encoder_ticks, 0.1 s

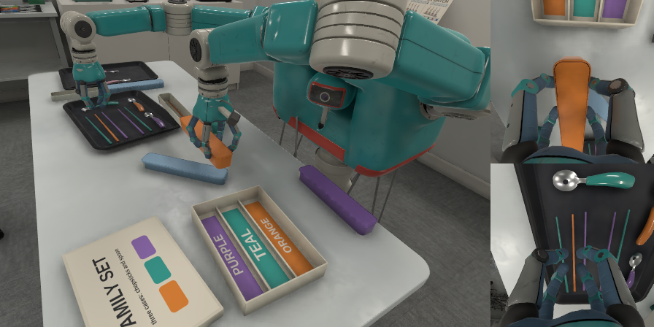R joints 80 62 -70 58 92 -88 -128, 593 -442 66, 1 0 -100, -78 63 -1, 21, tips 0 -17 123, 17 0 123, 0 17 123, -17 0 123. L joints 115 25 -93 92 -69 72 130, 406 -25 98, -1 0 -100, 71 70 -1, 57, tips 0 35 123, 35 0 122, 0 -35 122, -35 0 122. Torso joints 300. Base. Camera 663 496 455, -45 -68 -57, -85 52 6
2962,2754,1254,2710,3100,1048,590,21,0,-17,123,17,0,123,0,17,123,-17,0,123,3351,2334,995,3099,1262,2873,3527,57,0,35,123,35,0,122,0,-35,122,-35,0,122,300,0,0,2048

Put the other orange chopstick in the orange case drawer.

2940,2746,1254,2728,3093,1070,597,22,0,-17,123,18,0,123,0,18,123,-18,0,123,3351,2335,996,3100,1262,2871,3526,42,0,9,113,-3,-3,103,2,2,104,2,-3,104,300,0,0,2048
